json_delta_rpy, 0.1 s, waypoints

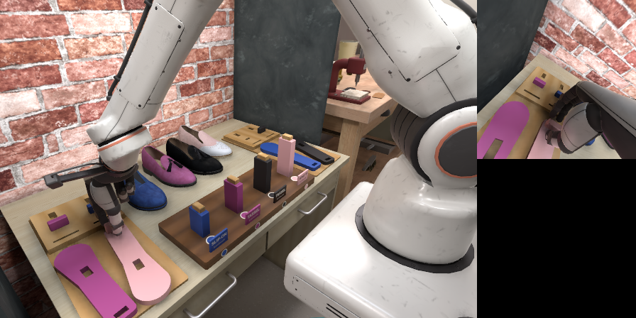R 604 277 42, -2 2 -100, 99 -12 -3, 29, tips 22 38 177, 33 88 178, 9 88 178, -14 57 93, -30 55 84. Base. Camera 28 453 495, 60 -64 -48, -73 -68 0

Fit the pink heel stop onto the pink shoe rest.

{"arm": {"position": {"x": -5.3, "y": 0.8, "z": 4.2}, "rotation": {"roll": -1.1, "pitch": 1.7, "yaw": 1.2}, "grip": 0.13, "thumb": {"thumb_x": 0.0, "thumb_y": 6.5, "thumb_z": -0.1}, "index": {"index_x": 0.0, "index_y": -4.7, "index_z": 0.0}, "middle": {"middle_x": 0.0, "middle_y": -3.9, "middle_z": 0.0}, "ring": {"ring_x": -0.1, "ring_y": 0.2, "ring_z": 0.7}, "little": {"little_x": 0.2, "little_y": 0.0, "little_z": 0.4}}, "base": {"forward": -0.2, "left": -0.4, "turn_left": 0.0}}
